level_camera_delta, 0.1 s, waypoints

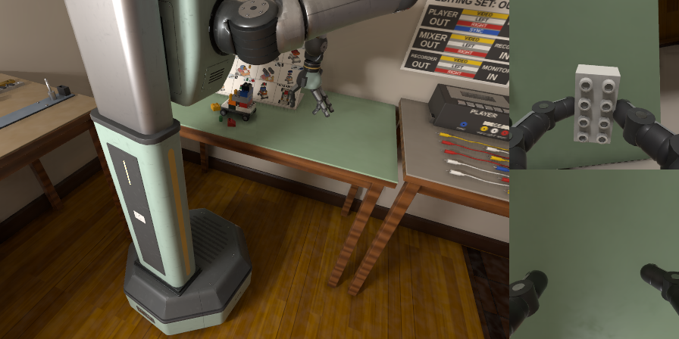R 224 483 1001, 0 100 0, 85 0 -53, 76, tips 0 -48 145, 23 103 129, 0 46 146, -23 103 129. L -279 470 1439, 2 100 0, -80 2 60, 25, tips 0 23 144, 23 -77 145, 0 -20 146, -23 -78 145. Base. Camera 1299, 4 63 78, 100 -7 0

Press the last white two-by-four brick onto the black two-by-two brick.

R500500500500501500501t500500500i500501500m500501500r500500500 L477476456499502500486t500476489i500500500m500536481r500500500 B500500500
